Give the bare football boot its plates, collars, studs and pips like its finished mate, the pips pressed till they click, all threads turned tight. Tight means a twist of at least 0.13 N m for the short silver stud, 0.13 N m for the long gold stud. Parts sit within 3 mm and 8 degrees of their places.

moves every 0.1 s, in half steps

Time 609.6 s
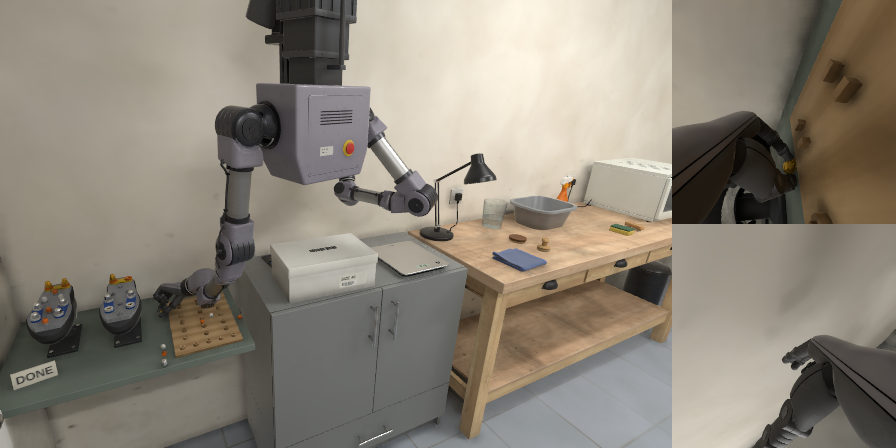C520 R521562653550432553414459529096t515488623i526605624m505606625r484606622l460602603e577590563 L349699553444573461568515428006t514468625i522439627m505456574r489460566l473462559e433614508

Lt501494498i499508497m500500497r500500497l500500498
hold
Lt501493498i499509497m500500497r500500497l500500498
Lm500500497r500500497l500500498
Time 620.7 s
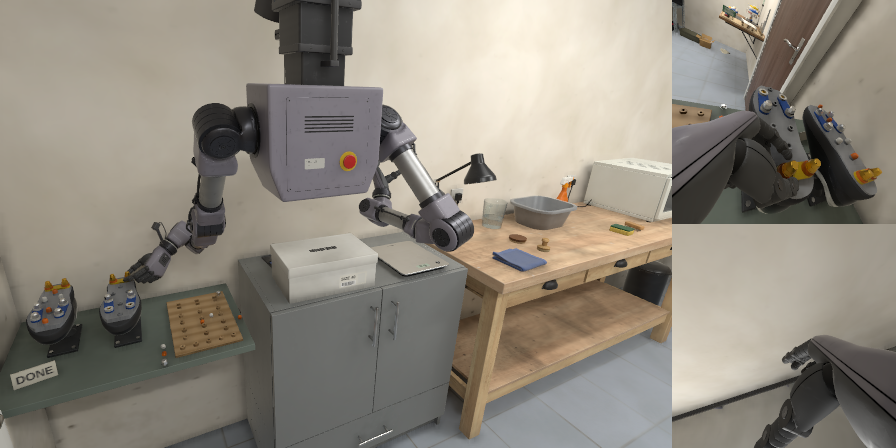C520 R556562594564432535427459555096t515488623i526605624m505606625r484606622l460602603e582590491 L333658541415548480466476591013t515473624i522434626m505456574r489460565l473462559e410599520

L501494501
L504490502
L511486506506498497500
L521484510516492493500
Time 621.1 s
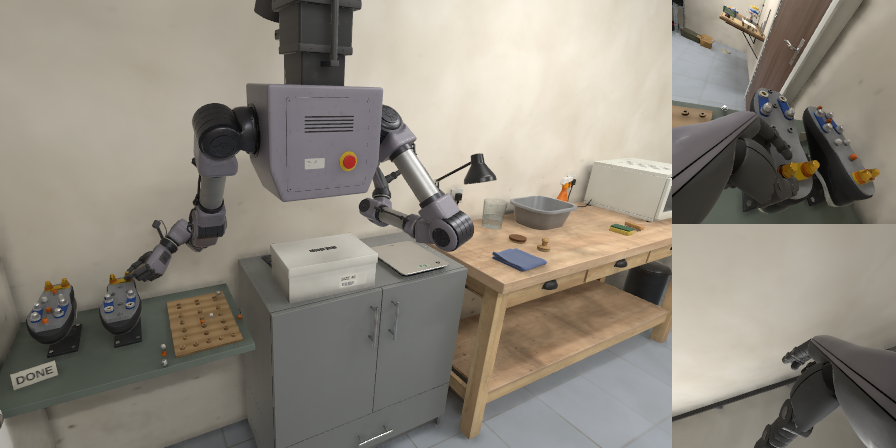C520 R556562594564432535427459555096t515488623i526605624m505606625r484606622l460602603e582590491 L334656542415549480465475590013t515473624i522434626m505456574r489460566l473462559e411600518

L535490522529484486500
L552498536543474481500
L565506548550468477500
L571514551549468476500
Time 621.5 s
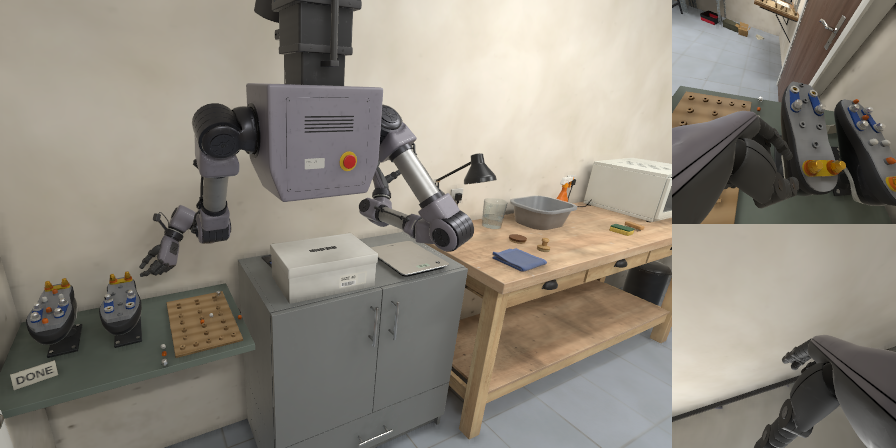C520 R556562594564432535427459555096t515488623i526605624m505606625r484606622l460602603e582590491 L345656549425564483447457573013t515473624i522434626m505456574r489460566l473462559e415602517

L571520551549466476500
L570524550547464474500
L570526550546462473500
L571530551544460471500
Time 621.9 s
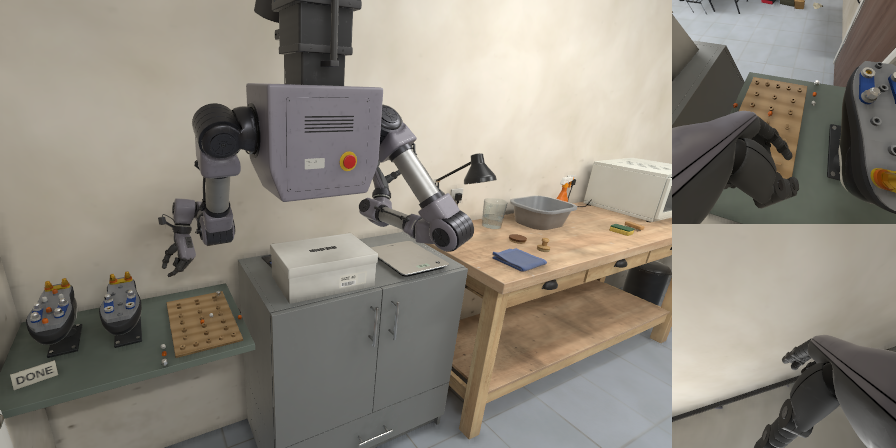C520 R556562594564432535427459555096t515488623i526605624m505606625r484606622l460602603e582590491 L359660559440579490426449544013t515473624i522434626m505456574r489460566l473462559e418603516

L571534551545458468500
L568538548540460467500
L567542547539460465500
L565546548538458464500
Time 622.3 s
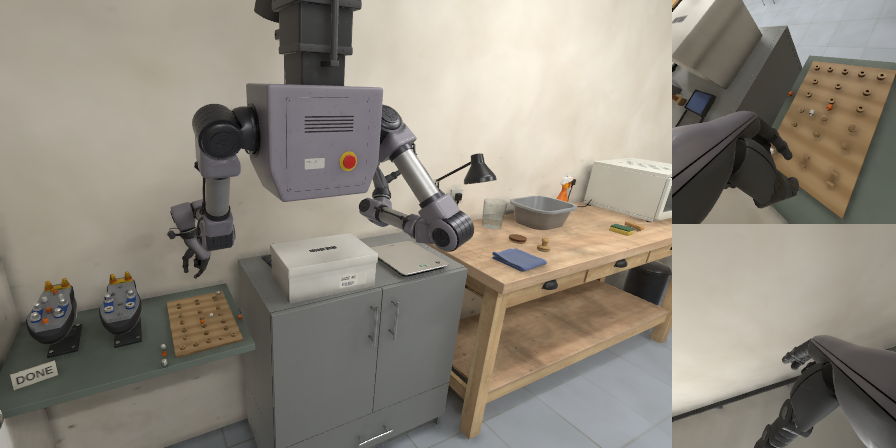C520 R556562594564432535427459555096t515488623i526605624m505606625r484606622l460602603e582590491 L375668570461592502408461504013t515473624i522434626m505456574r489460566l473462559e419606511

L563552545536458463500
L561562544536458460500
L549562536530462462500
L532558525522470471500
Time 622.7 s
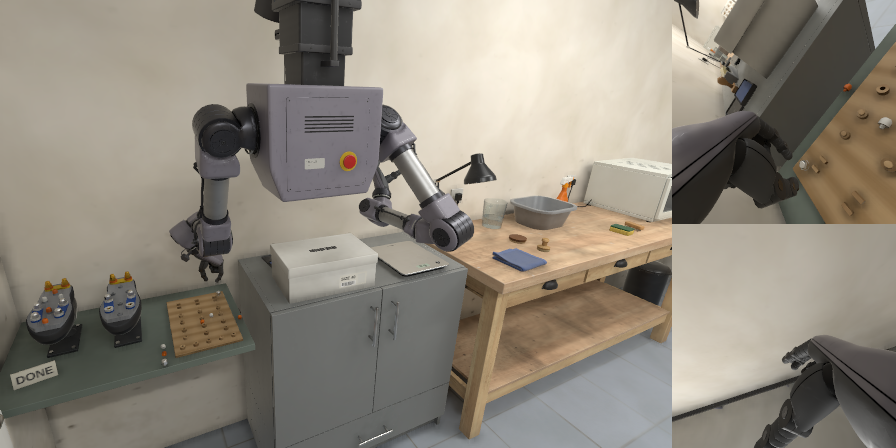C520 R556562594564432535427459555096t515488623i526605624m505606625r484606622l460602603e582590491 L389680581484597518405490470013t515473624i522434626m505456574r489460566l473462559e417608506

L517548514515480481500
L508534506509490489500
L503522500
L500510500501498499500
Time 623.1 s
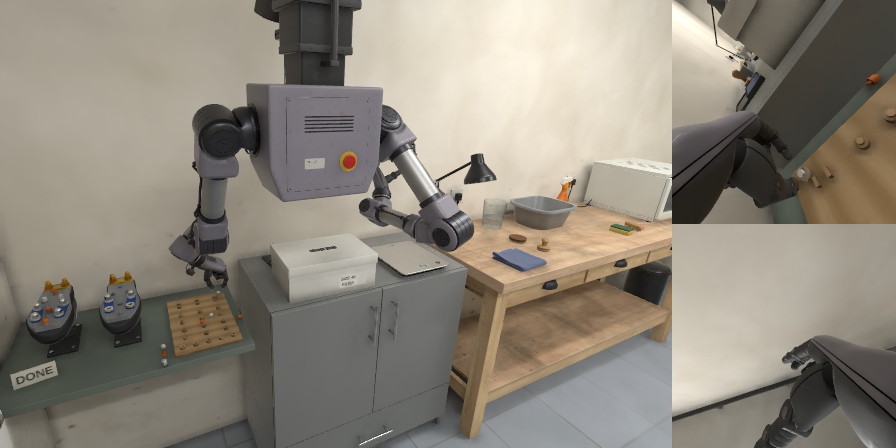C520 R556562594564432535427459555096t515488623i526605624m505606625r484606622l460602603e582590491 L393689584494597525410505458013t515473624i522434626m505456574r489460566l473462559e415607507

hold
hold
L499500499
hold
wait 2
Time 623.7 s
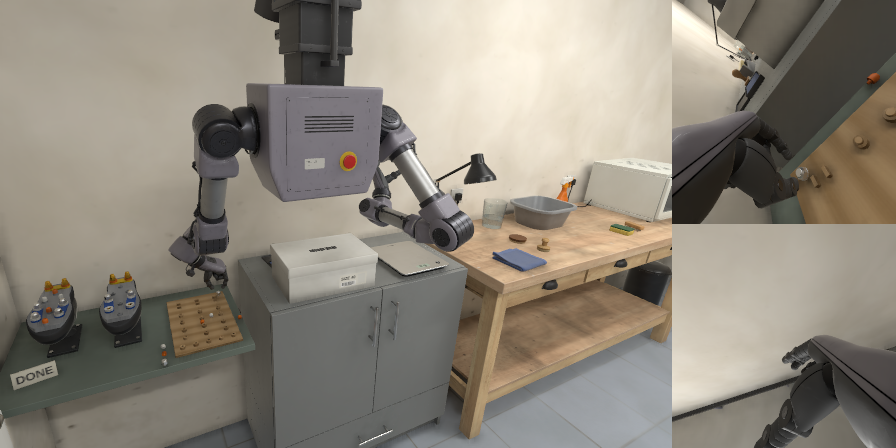C520 R556562594564432535427459555096t515488623i526605624m505606625r484606622l460602603e582590491 L393689584494597525410505457013t515473624i522434626m505456574r489460566l473462559e415607507

L499508501
L500518503
L500522503
L500522503
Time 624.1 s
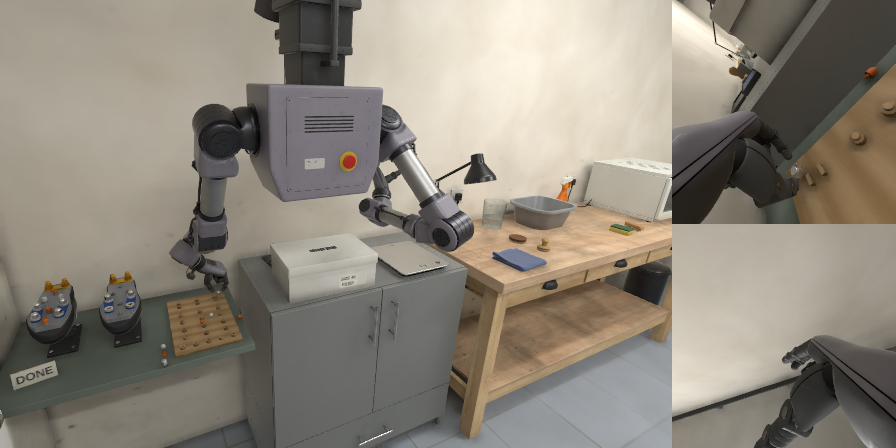C520 R556562594564432535427459555096t515488623i526605624m505606625r484606622l460602603e582590491 L393693584494597525410505457013t515473624i522434626m505456574r489460566l473462559e414605509

L500518503
L499514501
L500510500
L500508500
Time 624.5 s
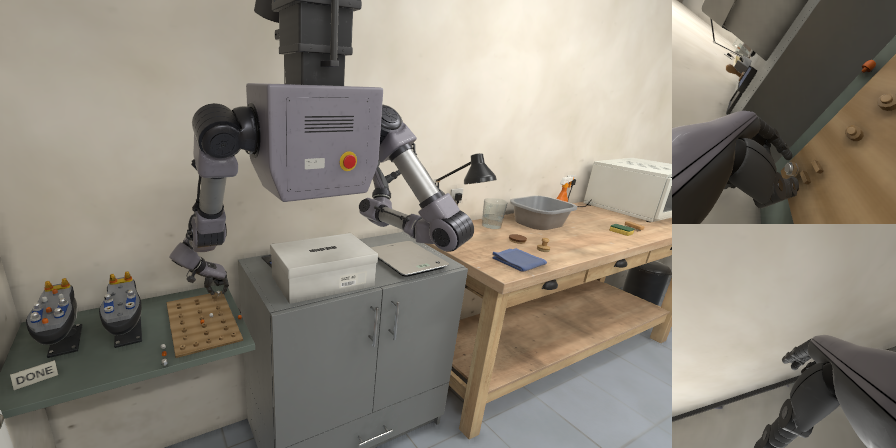C520 R556562594564432535427459555096t515488623i526605624m505606625r484606622l460602603e582590491 L393696584494597525410505457013t515473624i522434626m505456574r489460566l473462559e412603513

hold
hold
hold
hold
Lt500498500i499506499
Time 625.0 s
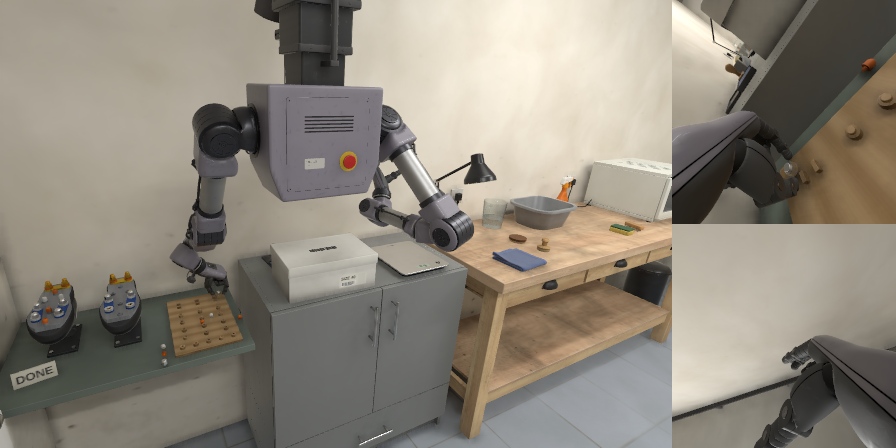C520 R556562594564432535427459555096t515488623i526605624m505606625r484606622l460602603e582590491 L393696585494597525410505457013t515473624i522434626m505456574r489460566l473462559e412603513

Lt500496500i499507499
Li499506500
Lt500497500i500505500
Lt500497500i500505500
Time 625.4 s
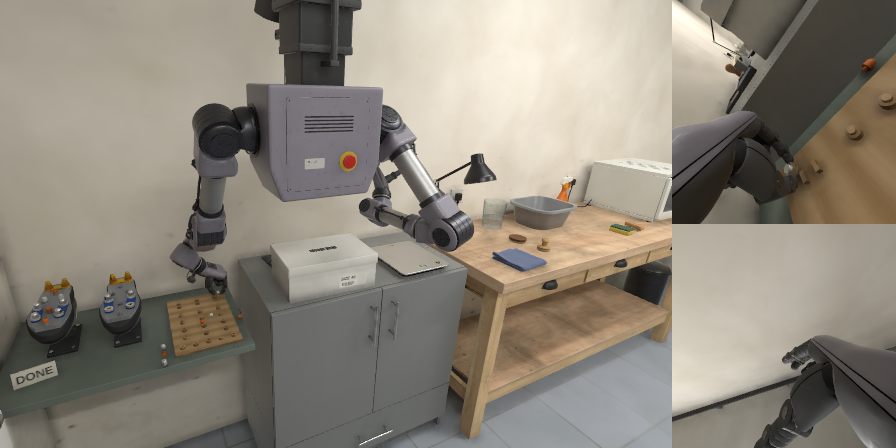C520 R556562594564432535427459555096t515488623i526605624m505606625r484606622l460602603e582590491 L393696585494597525410505457006t515470624i521441626m505456574r489460566l473462559e412603513

Lt500501500i500502499
Lt501496499i500506498m500500499r500500499l500500499
Lt501491497i499510496m500500497r500500497l500500497
Lt501488497i499511496
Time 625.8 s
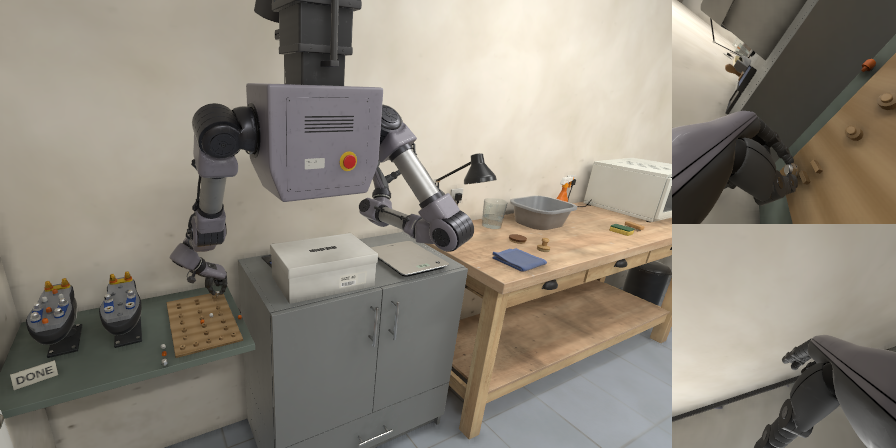C520 R556562594564432535427459555096t515488623i526605624m505606625r484606622l460602603e582590491 L393696585494597525410505457005t515469624i521443625m505456572r489460564l473462557e412603513

Li499510496m500500497r500500497l500500498
Lm500500497r500500497l500500498
Li499511496m500500497r500500497l500500498
Lt503490497m500500497r500500497l500500498
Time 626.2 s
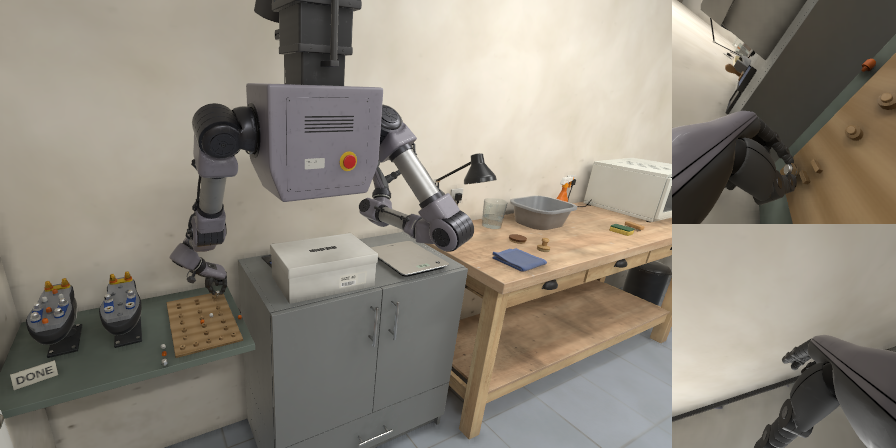C520 R556562594564432535427459555096t515488623i526605624m505606625r484606622l460602603e582590491 L393696585494597525410505457004t514468624i521443625m505456568r489460560l473462555e412603513

hold
Lm500500497r500499497l500499498
hold
L500496500m500500497r500499498l500499498
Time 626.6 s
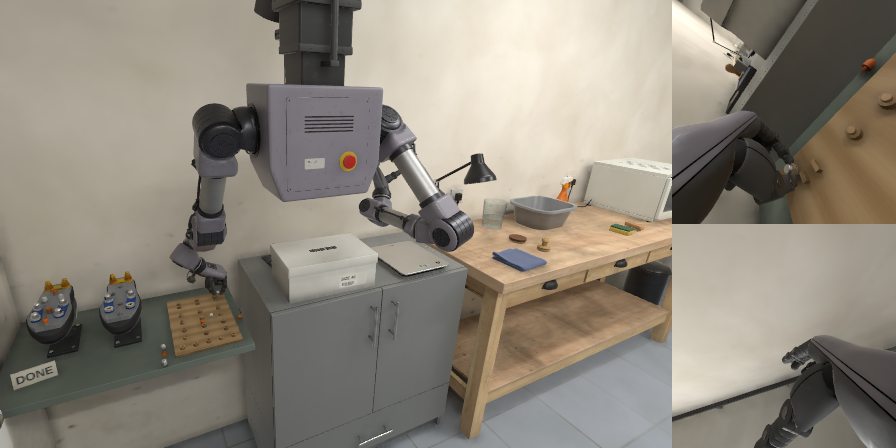C520 R556562594564432535427459555096t515488623i526605624m505606625r484606622l460602603e582590491 L393696585494597525410505457004t515468624i521443625m505456565r488459557l473461553e412603513

L500490500
L501486499m500499498r500499499l500499499
L499474493500502500500
L495456483500508500500
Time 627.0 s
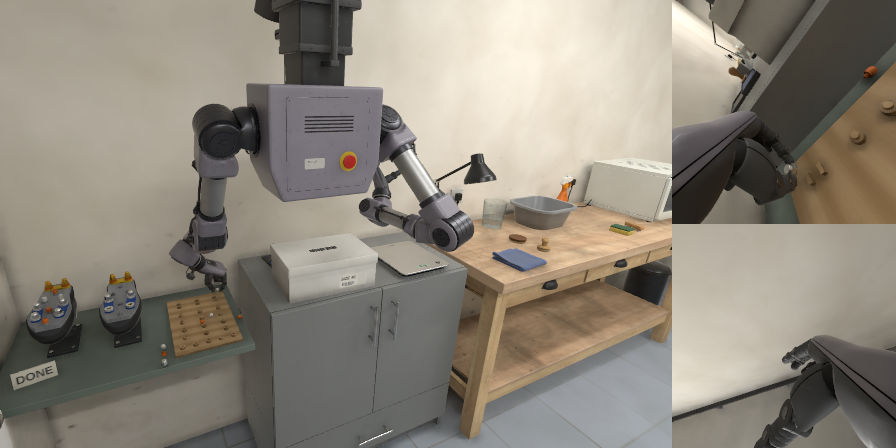C520 R556562594564432535427459555096t515488623i526605624m505606625r484606622l460602603e582590491 L393691584494597525409505458004t515468624i521443625m505455563r488458556l472460551e413605510

L484440466500516500500
L472428441501524499500
L463426421500526497500
L455430407499528499500
